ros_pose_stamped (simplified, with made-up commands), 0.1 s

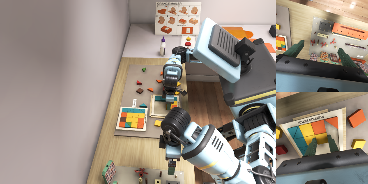R 442 -60 848, 0 1 -100, 0 100 1, 35. L 451 435 1124, 0 0 -100, 0 100 0, 110. Base. Camera 502 810 1831, 11 -70 -70, -99 -11 -4
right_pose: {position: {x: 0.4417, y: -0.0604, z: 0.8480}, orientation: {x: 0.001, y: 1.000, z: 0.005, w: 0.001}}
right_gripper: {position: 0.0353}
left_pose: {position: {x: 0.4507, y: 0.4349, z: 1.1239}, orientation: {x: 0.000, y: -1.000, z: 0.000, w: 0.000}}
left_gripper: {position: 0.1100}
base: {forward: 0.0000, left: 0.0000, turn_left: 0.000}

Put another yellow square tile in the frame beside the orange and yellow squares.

right_pose: {position: {x: 0.4418, y: -0.0604, z: 0.8482}, orientation: {x: 0.001, y: 1.000, z: 0.005, w: 0.001}}
right_gripper: {position: 0.0503}
base: {forward: 0.0001, left: 0.0000, turn_left: 0.000}
